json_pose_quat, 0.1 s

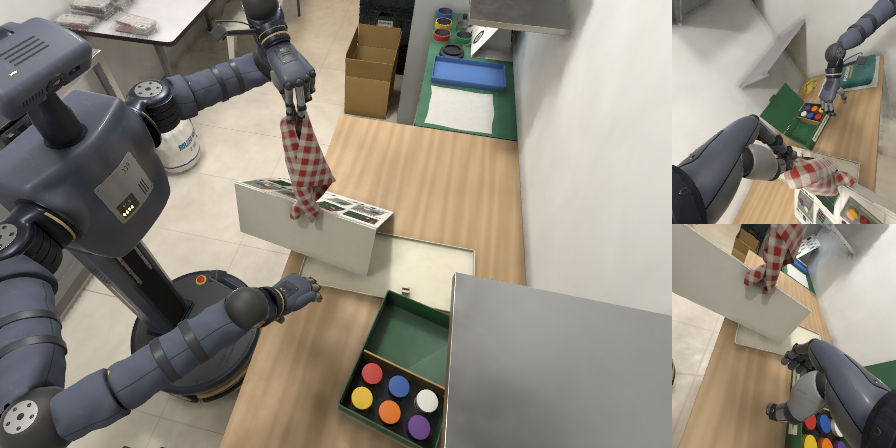R 540 -100 213, 0 2 -100, 34 94 2, 62, tips 15 8 124, 21 85 125, 4 85 125, -12 86 122, -28 88 109. L 454 209 474, 15 -13 -98, -73 65 -20, 0, tips 12 -39 125, 26 -46 124, 7 -52 126, -10 -43 56, -22 -42 51. Base. Camera 735 -415 1002, -17 57 -81, 96 29 0
{"right": {"position": [0.540, -0.100, 0.213], "rotation": [0.001, 0.174, 0.985, 0.008], "gripper": 0.062, "thumb": [0.015, 0.008, 0.124], "index": [0.021, 0.085, 0.125], "middle": [0.004, 0.085, 0.125], "ring": [-0.012, 0.086, 0.122], "little": [-0.028, 0.088, 0.109]}, "left": {"position": [0.454, 0.209, 0.474], "rotation": [0.042, -0.407, 0.908, -0.090], "gripper": 0.000, "thumb": [0.012, -0.039, 0.125], "index": [0.026, -0.046, 0.124], "middle": [0.007, -0.052, 0.126], "ring": [-0.010, -0.043, 0.056], "little": [-0.022, -0.042, 0.051]}, "base": [0.000, 0.000, 0.000]}

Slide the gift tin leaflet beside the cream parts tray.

{"right": {"position": [0.542, -0.052, 0.228], "rotation": [0.003, 0.152, 0.988, 0.033], "middle": [0.004, 0.086, 0.125]}, "left": {"position": [0.439, 0.236, 0.469], "rotation": [0.052, -0.405, 0.906, -0.114], "thumb": [0.018, -0.072, 0.110], "index": [0.019, -0.034, 0.119], "middle": [0.005, -0.036, 0.117], "little": [-0.021, -0.041, 0.051]}}
